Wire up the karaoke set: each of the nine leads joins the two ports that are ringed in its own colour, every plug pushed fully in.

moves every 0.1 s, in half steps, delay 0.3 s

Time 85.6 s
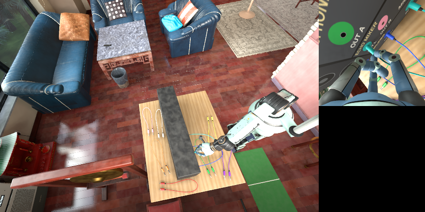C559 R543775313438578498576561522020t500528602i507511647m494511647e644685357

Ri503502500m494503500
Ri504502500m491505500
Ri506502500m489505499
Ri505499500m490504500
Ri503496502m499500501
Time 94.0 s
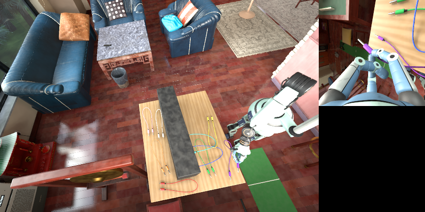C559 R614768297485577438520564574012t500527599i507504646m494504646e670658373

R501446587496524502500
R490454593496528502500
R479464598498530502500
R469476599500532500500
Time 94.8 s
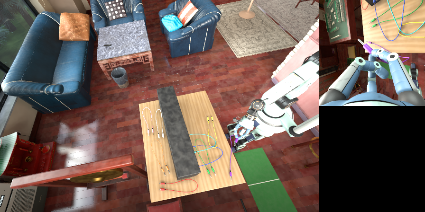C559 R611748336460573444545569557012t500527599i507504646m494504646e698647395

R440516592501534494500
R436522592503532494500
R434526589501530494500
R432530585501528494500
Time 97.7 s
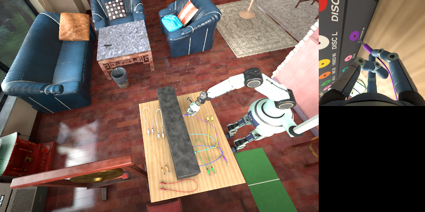C559 R537797405444580479580559508012t500527599i507504646m494504646e632687407

R484498496
R484500496
R488500499
hold
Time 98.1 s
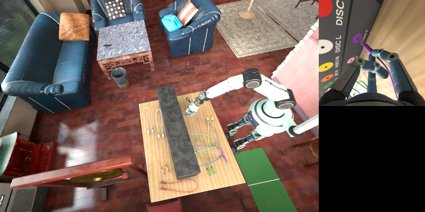C559 R533797404443579479580559507012t500527599i507504646m494504646e631689406

hold
hold
R492500497t500501501
R484498496t500501502
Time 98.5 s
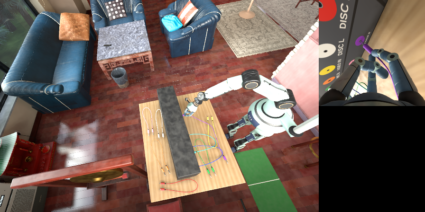C559 R531797404443579479580560507012t500527599i507504646m494504646e630689406

R478498496502498500500
R470496495t500501502i482495489m517495490
R466496494i482493489
R468496495i482494489m517494489
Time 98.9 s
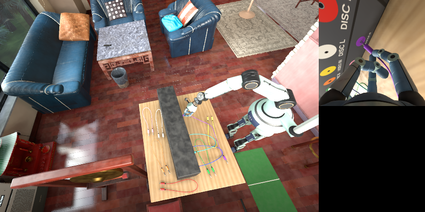C559 R530796403443580479580559507016t500528601i507507646m494508646e629691406

R469500493
R469502493
hold
hold
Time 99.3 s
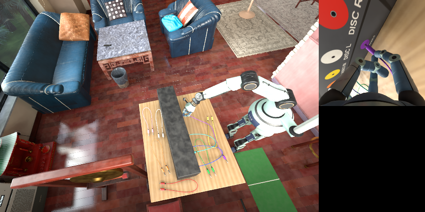C559 R526795403444580479581559508023t500529602i507514647m493514647e628693406

hold
R484500496
R482498496
R482498496
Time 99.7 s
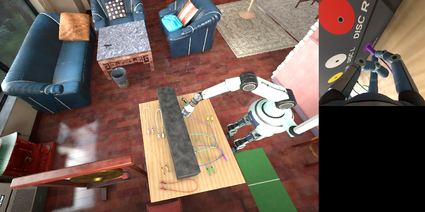C559 R524795402444580479581559508023t500529602i507513647m493513647e627694405

R482500496
hold
hold
Ri500499500m500499500
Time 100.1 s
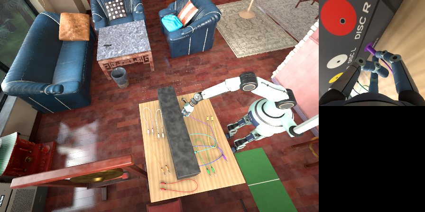C559 R524795402444580479581558508025t500529602i507515647m493515647e627694405

hold
Ri500499500m500499500
Ri498496499m502496499
Ri497493498m503493498
Ri495490498m504490498
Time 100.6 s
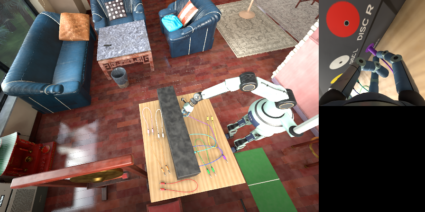C559 R523794402444580479580559508029t500529602i508518648m492518647e627694405

hold
hold
hold
R502490500
R514480503
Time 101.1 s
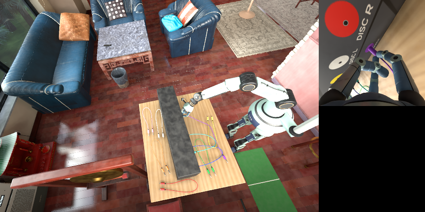C559 R523795402444580479580559508028t500529602i508516648m492516648e627694405

R517480506i498502498m502503499
R517486506i503502499m498503500
Ri505499500m496500500
Ri505496500m495496500
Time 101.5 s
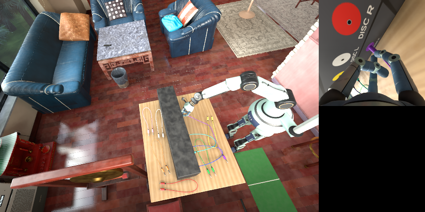C559 R525792403443580479580559508019t500529602i506510647m493509647e629690406

R500500500i504496500m496496500
Rm497498500
Rm498499500
hold
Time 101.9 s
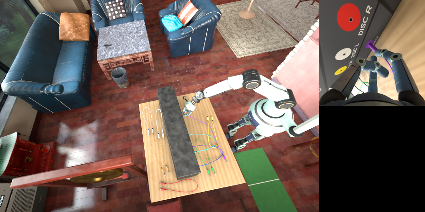C559 R526791403443579479580560508023t500529602i511510647m489510647e630689406

R512496499500498498500i501500500
R534488500500496496500
R560478488503486494500
R584474469507472493500
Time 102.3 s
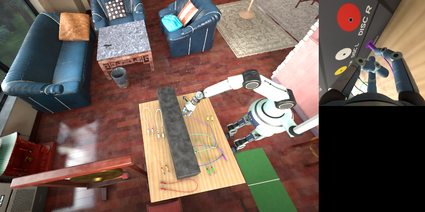C559 R528790403444580479580559509024t500529602i513508646m487508647e631688406

R594476448507460493500
R592480432507454495500
R585486421507450495500
R580492412504448496500
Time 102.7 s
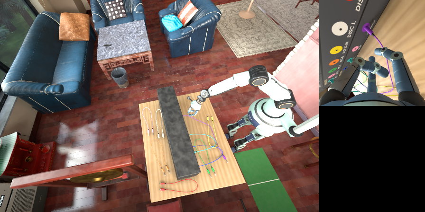C559 R544785397451583472579555526024t500529602i513508646m487508647e639677404

R576496408502448496500
R572500407502446498500
R567502405500444500500
R565504402498444502500
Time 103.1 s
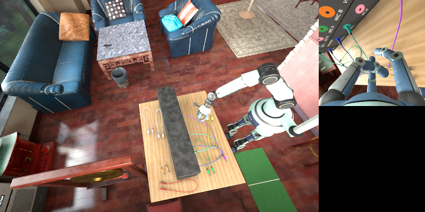C559 R563783378466585461565552556024t500529602i513508646m487508647e646670398

R563508402498444502500
R561510402496442504500
R559514402494442503500
R555518401494442503500
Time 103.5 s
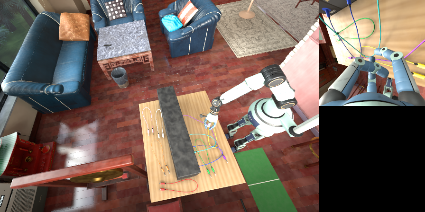C559 R578784357483585450536552577024t500529602i513508646m487508647e647669392

R555524401491442505500
R553530403491442505500
R545534414491450505500
R533538433492462503500
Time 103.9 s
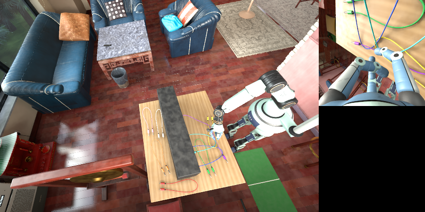C559 R591788335504583444498556583024t500529602i513508646m487508647e644673383

R523536456494474499500
R513530477496486498500
R505522489
R500512496
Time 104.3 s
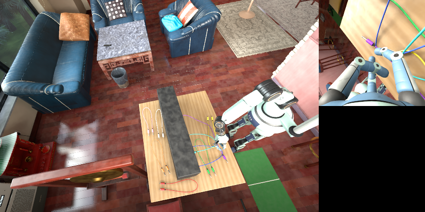C559 R599796320520580444472560575024t500529602i513508646m487508647e639681374

R500506500500500498500
hold
hold
hold
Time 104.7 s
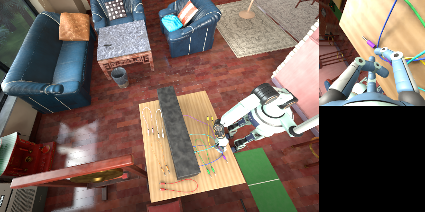C559 R600799318522580444471561574024t500529602i513508646m487508647e637684373

Ri505502500m495502500
hold
Ri504502500m496502500
hold
hold
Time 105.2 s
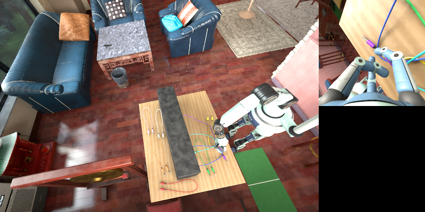C559 R600799318522580444471561574027t500529602i515509646m485509647e637684373

hold
hold
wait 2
R506502483500498502500
R512506467
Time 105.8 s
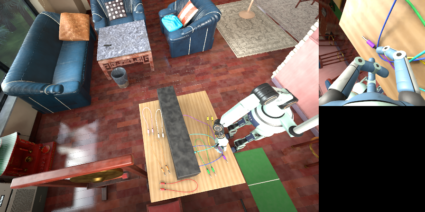C559 R600799318522580444471561574031t500529602i518510646m482510647e637684373

R515512457502498500500
R514516459502498500500
R511522473
R505524487
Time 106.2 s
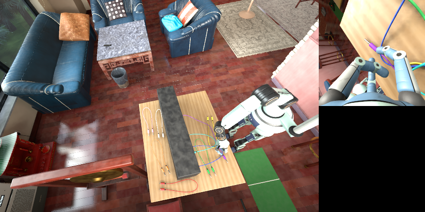C559 R602801312523580444470560574031t500529602i518510646m482510647e638685369

R500522496
R500518500
R500512500
R500508500
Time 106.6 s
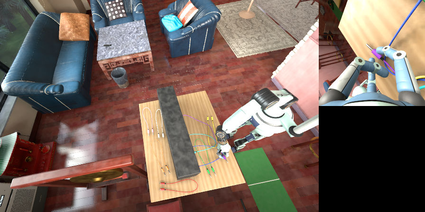C559 R603806308523580445469560574031t500529602i518510646m482510647e637688366

hold
hold
Rm500501500
hold
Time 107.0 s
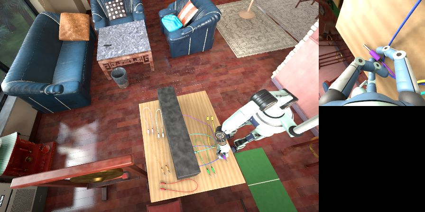C559 R603807308523580445469560574031t500529602i518510646m482510647e636689366

Ri494497501m507497501
hold
Ri493497500
Ri491495497m509495497
Ri489494495m511494495
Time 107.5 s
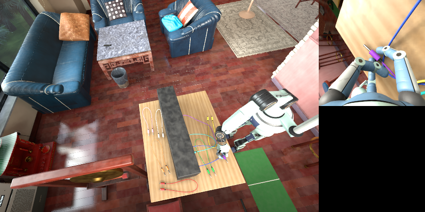C559 R603807308523580445469560574027t500529602i516509647m485509647e636689366

Ri490495496
Ri490498496m510498496
Ri491500497
hold
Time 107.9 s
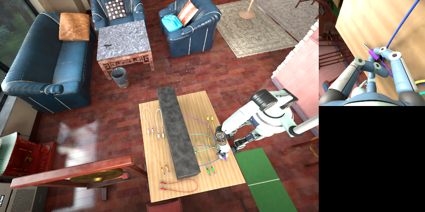C559 R603808308523580445469560574021t500529602i513504647m488505647e636689366

hold
R500488500
R500476500
R500468500500498500500
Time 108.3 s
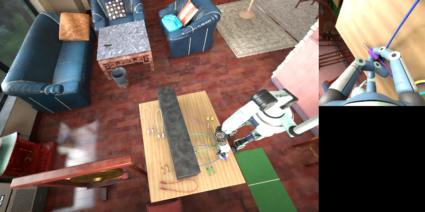C559 R603808308523580445469560574021t500529602i512504647m488504647e636689366

R500466500
R500472500
R500482500
R500492498
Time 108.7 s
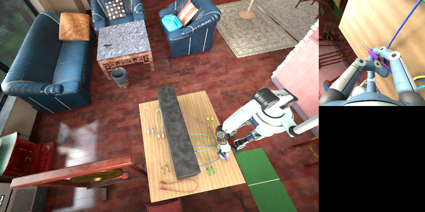C559 R603802308523580445469560574021t500529602i512504647m488504648e638685367

hold
hold
hold
R504480502500504502500
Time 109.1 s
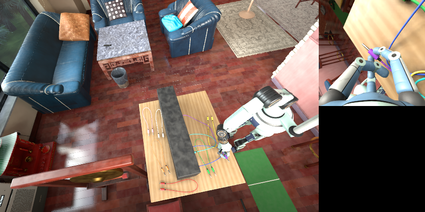C559 R603799308523580445469560574021t500529602i512504647m488504648e639684367

R509458507498508502500
R515436514498514504500
R516420522497518506500
R517416532495522506500
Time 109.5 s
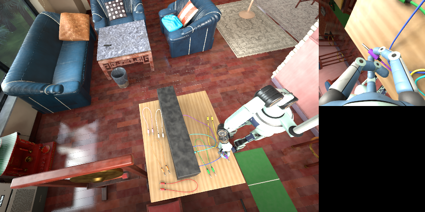C559 R604794309521580444470560574021t500529602i512504647m488504648e642680369

R514422542496526504500
R506428555498530504500
R501434564498532504500
R498442574498536504500
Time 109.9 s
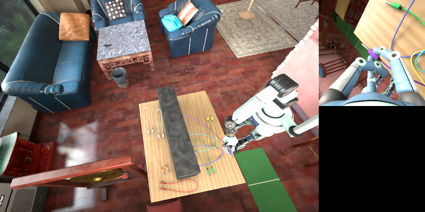C559 R607777315507579439481561577021t500529602i513504647m488504648e656665377

R493450582498538504500
R488460589500540502500
R484470595500542502500
R479480596500544502500
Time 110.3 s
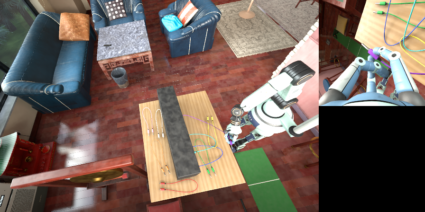C559 R606764332488577438500563578021t500529602i513504647m488504648e672654387

R476488596500544500500
R474494596500544498500
R469500597500544498500
R467506597500542498500
